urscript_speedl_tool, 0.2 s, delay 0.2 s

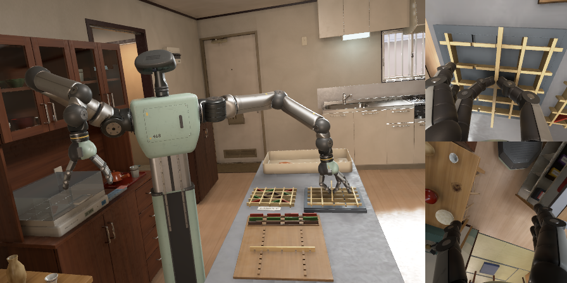R -473 330 1136, 0 100 0, 97 0 23, 126, tips 0 -75 145, 23 74 147, 0 74 147, -23 74 147. L 502 613 1534, 10 99 -2, -95 11 30, 0, tips 0 9 144, 23 -77 145, 0 -8 146, -23 -78 145. Base. Camera 687, -2 20 98, 99 11 0

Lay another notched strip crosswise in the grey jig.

speedl(in_tool([0.000, 0.000, 0.000, 0.00, 0.00, 0.00]), a=5) # right
rq_move(0) # right
set_thumb([0.000, 0.000, 0.000]) # right
set_index([0.000, 0.000, 0.000]) # right
set_middle([0.000, 0.000, 0.000]) # right
set_ring([0.000, 0.000, 0.000]) # right
speedl(in_tool([0.001, -0.003, 0.004, 0.00, 0.00, 0.00]), a=5) # left
rq_move(255) # left
set_thumb([0.000, 0.000, 0.000]) # left
set_index([0.000, 0.000, 0.000]) # left
set_middle([0.000, 0.000, 0.000]) # left
set_ring([0.000, 0.000, 0.000]) # left
set_base([0.000, 0.000, 0.00])
